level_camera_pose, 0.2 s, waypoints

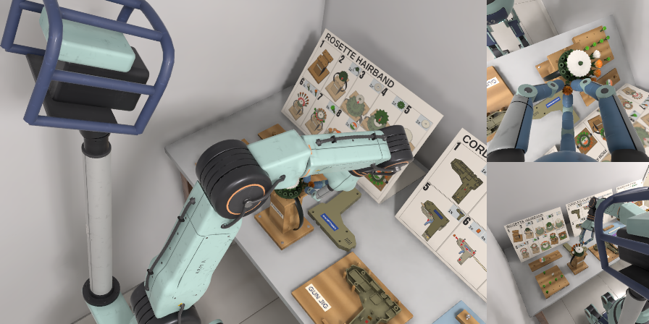R 158 946 730, -51 82 28, 35 -9 93, 13, tips 0 -15 146, 12 7 146, -13 7 146. Base. Camera 1959, 0 76 65, 100 0 0
R540736432449582528535491593013t500500500i500500500m500500500 B500500500

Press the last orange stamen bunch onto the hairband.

R540736432449582527535491593000t500502499i498498499m503498499
